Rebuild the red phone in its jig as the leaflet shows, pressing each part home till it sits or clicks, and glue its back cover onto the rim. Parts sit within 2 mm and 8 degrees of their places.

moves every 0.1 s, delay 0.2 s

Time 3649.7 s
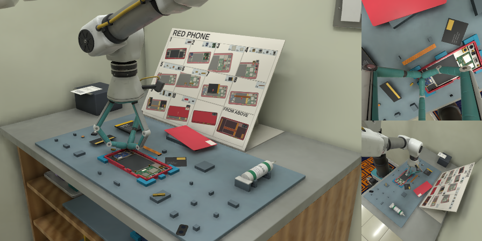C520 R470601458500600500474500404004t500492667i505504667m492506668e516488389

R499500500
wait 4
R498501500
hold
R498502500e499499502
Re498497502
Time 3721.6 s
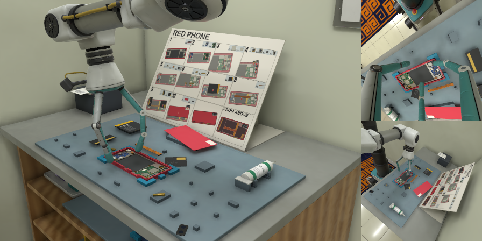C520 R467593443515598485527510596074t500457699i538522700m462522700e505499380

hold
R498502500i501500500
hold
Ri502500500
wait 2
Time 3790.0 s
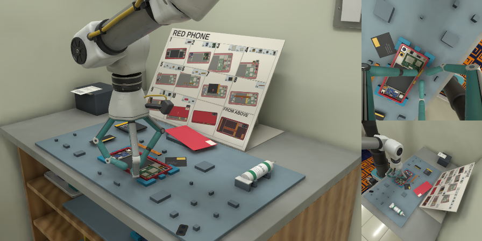C520 R477601428500600500429500430022t500482667i515508667m485509668e515486356

R498494500t500494500i505503500m495503500
R498488500500502500500t500489500i510506500m491506500
R498487500501511501500m492505500
R498492500501520502500
R498497501502529504500
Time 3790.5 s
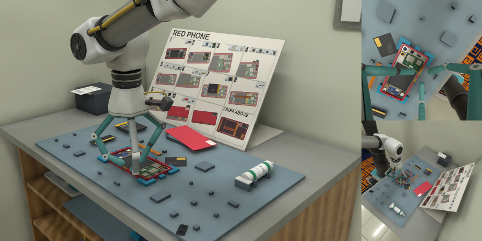C520 R476599428500600501428500431039t500474667i522513668m478513668e515486355

R498500502503533505500
R498501502503535505500
R497501501502535505500
R497500502502536506500
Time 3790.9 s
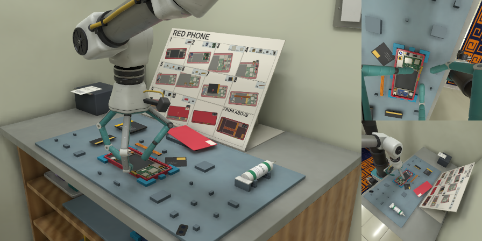C520 R476597429496600504410498457044t500471667i525514668m476514668e515486352

R497500502501536506500e498503490
R497501502501536507500
R497501502501535507500
R498501501501535508500
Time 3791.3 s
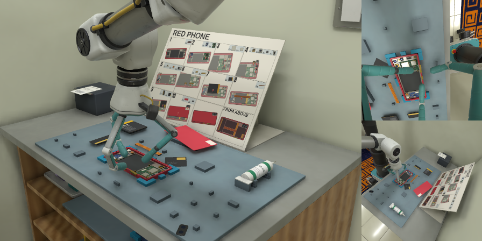C520 R475597430492599508400492497044t500471667i525514668m476514668e514488347

R498501501500535508500
R498501501500534508500
R497501502499533508500
R497501501499528507500
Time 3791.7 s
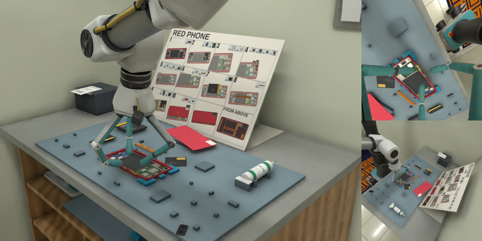C520 R475597431487598513408483536044t500471667i525514668m476514668e513489343

R498500501499523506500e500499497
R498501500499517505500
R498500501500512503500
hold
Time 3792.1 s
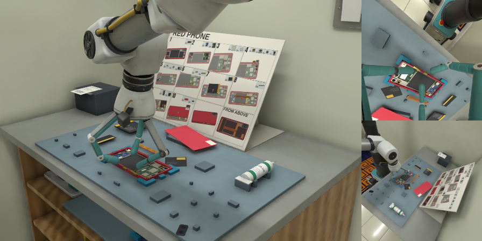C520 R474598431484597516426477563044t500471667i525514668m476514668e512491339

hold
hold
R499500500500500500500
hold
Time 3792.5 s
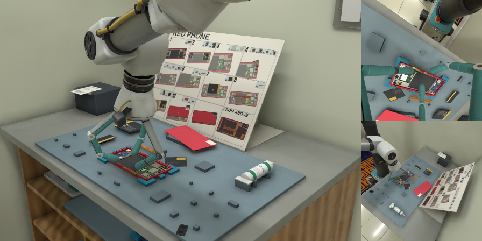C520 R474597432483597517432476569044t500471667i525514668m476514668e512490339

hold
R498501500
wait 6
R495504503
R492507506
R491508508
R492508507
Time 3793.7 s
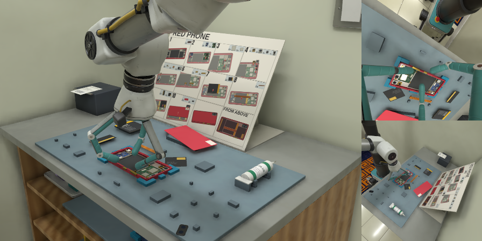C520 R474598432483597517432476569044t500471667i525514668m476514668e512491339

R494508504
R496510501
R497511500
R498511499
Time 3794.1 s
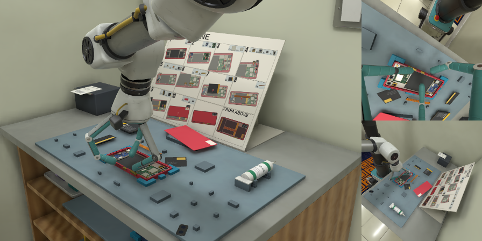C520 R472600434483597517432476569044t500471667i525514668m476514668e511493342

R498511499
R498512500t500498503
R497512500
Rt500496506
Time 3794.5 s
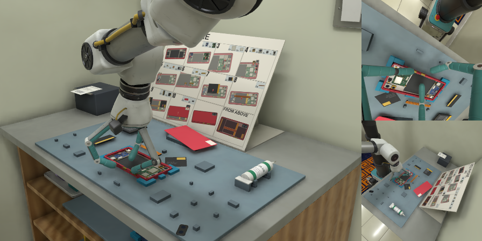C520 R472602434484597517432476569042t500474664i525514668m476514668e511494343

R496509501t500494507
Rt500493508
Rt500491508
Rt500491509
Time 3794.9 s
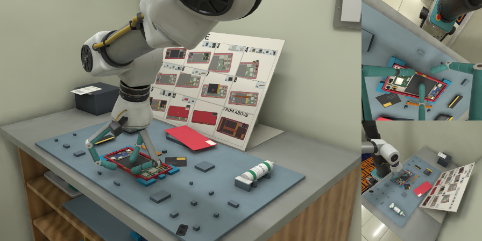C520 R472603434484597517432477569041t500476663i525514668m476514668e510495343

Rt500490509
R496510501
Rt500490508
hold
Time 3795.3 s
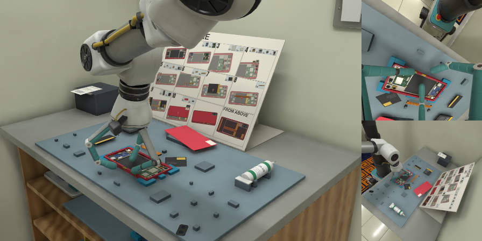C520 R472603434485597517432477569042t500475665i525514668m476514668e510495343

R496507501
R496500501
R496491500
R497481500t500492506
R498473499t500488511i504502508m495502508
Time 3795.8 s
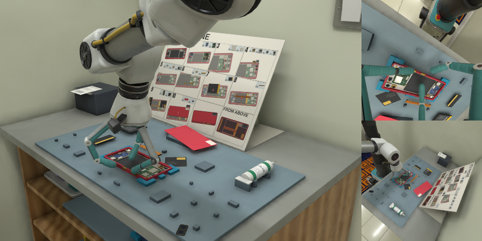C520 R471602435484597517432477569044t500472668i525514668m476514668e511495343

R498466502500501501500t500490520i509505523m490505523
R497471513498506501500t500491524i512507529m488507529
R496481531495514500500i509505520m491505520
R494491549493522500500i504503508m496503508
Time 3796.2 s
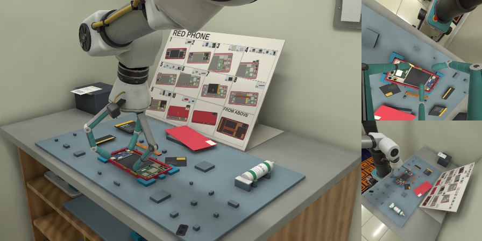C520 R471593435483597517432476570068t500456689i533519686m466519686e512491341

R492496561491528499500t500500501i501501502e495516569
R492499566491531499500
R492499568491531498500
R492500568492531497500
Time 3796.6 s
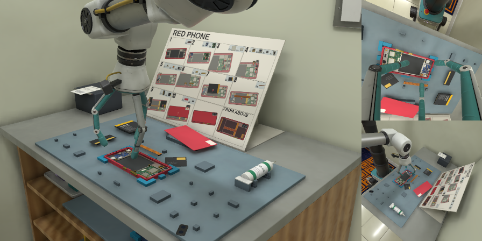C520 R470589450487598513452482586080t500454699i540523699m460523699e511494355

R492500568492532497500
R492500566493532496500
R492500565494531496500
R493500560495528496500
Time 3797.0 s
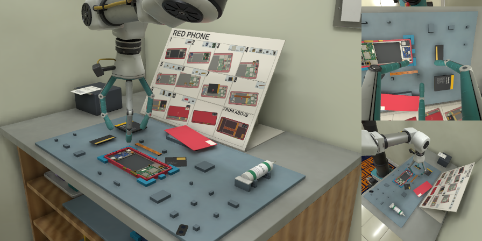C520 R468590473493600506486493599080t500454699i540523699m460524699e505499380

R493500551496524496500
R495500539497519497500e472497544
R496500527498513497500
R498500516499508498500
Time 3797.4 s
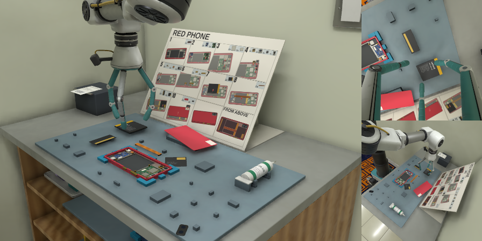C520 R466590492498600501517499599080t500454699i540523699m460524699e494502401

hold
hold
hold
hold
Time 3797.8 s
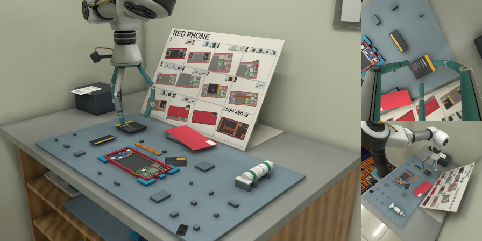C520 R466589497500600499526501596080t500454699i540523699m460524699e488500409

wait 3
R499506500
R500511500
R500515500500501500500
R500515499
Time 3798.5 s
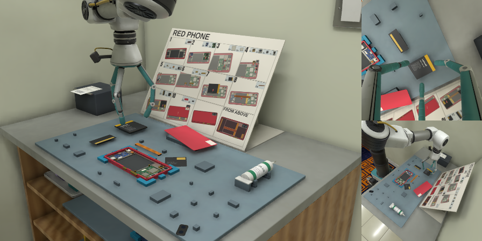C520 R466590498500600500526500596080t500454699i540523699m460524699e488501409

R499513499
R498510499
R498507500
hold
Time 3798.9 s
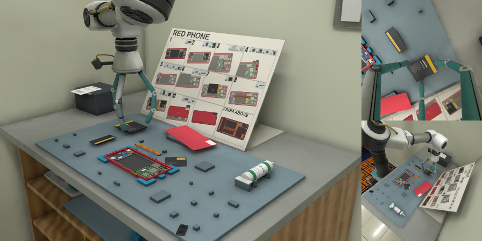C520 R466594497500600500527501596080t500454699i540523699m460524699e487503409

hold
hold
Rt500503500i498498500m502498500
Ri496497500m504497500
R499500499t500508499i490494499m510494499
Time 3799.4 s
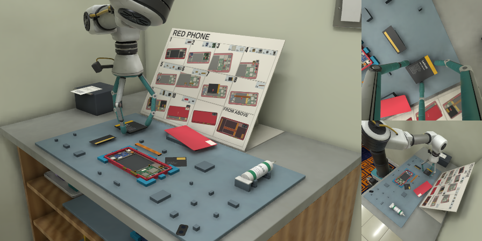C520 R466596498500600500527500596080t500454699i540523699m460524699e486503409

Rt500501500i499500500m501500500
Rt500505499i494497499m506497499
R499501499t500507499i492495499m508495499
R499502499
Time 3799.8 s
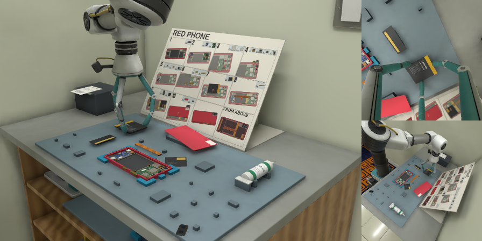C520 R466596498500600500527500596070t500458699i536521699m465521699e486503409

R499503499t500505499
R498505499t500504499i494497499m505496499
Rt500505499i494497499m506496499
Rt500505498i495498499
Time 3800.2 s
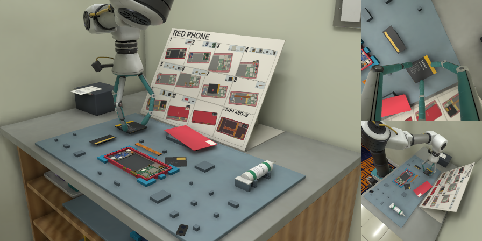C520 R466596498500600500527500596059t500463698i530517698m469519699e486503409

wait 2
R499503498i496498499m506496498
R499502498
R499499498
R499496498
R498493499m506494498
